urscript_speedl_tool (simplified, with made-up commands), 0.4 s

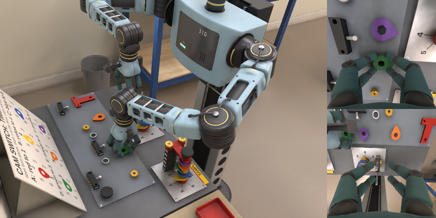R -64 726 933, -1 100 1, -56 -1 83, 28, tips 19 -22 131, 19 22 131, -19 22 131, -19 -22 131. L -62 865 769, 0 100 0, 82 0 57, 19, tips 19 17 130, 19 -17 130, -19 -18 131, -19 18 131. Camera 887, 6 65 75, 100 -9 0

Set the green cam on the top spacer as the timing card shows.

right: speedl(in_tool([0.166, 0.096, -0.032, 0.02, 0.01, -1.09]), a=5)
right: rq_move(190)
right: set_thumb([0.000, 0.000, 0.000])
right: set_index([0.000, 0.000, 0.000])
right: set_middle([0.000, 0.000, 0.000])
right: set_ring([0.000, 0.000, 0.000])
left: speedl(in_tool([0.019, 0.035, -0.105, 0.00, 0.00, -0.33]), a=5)
left: rq_move(246)
left: set_thumb([0.000, -0.003, -0.001])
left: set_index([0.000, 0.000, 0.000])
left: set_middle([0.000, 0.000, 0.000])
left: set_ring([0.000, 0.000, 0.000])
